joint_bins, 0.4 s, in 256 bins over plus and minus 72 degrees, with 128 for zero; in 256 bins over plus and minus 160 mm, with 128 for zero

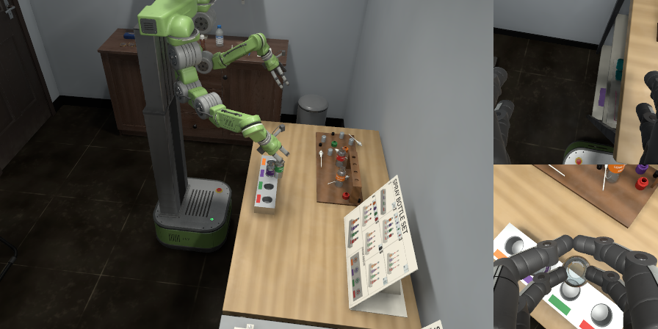R joints 47 2 78 30 84 -128 61, 530 -452 208, 48 38 -79, 62 -79 0, 0, tips 18 -9 143, 18 5 142, -18 16 146, -18 -16 145. L joints 0 -50 83 89 28 -105 131, 498 217 205, 58 9 -81, 15 -99 0, 126, tips 18 74 147, 18 -74 147, -18 -74 147, -18 74 147. Torso joints 768. Base. Camera 524 -1756 1254, -8 76 -65, 99 12 2

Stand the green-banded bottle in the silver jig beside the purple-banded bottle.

134 129 123 123 135 118 114 0 128 130 127 128 125 127 128 125 127 128 131 126 128 128 128 128 128 128 128 255 128 128 128 128 128 128 128 128 128 128 128 128 128 128 128 128
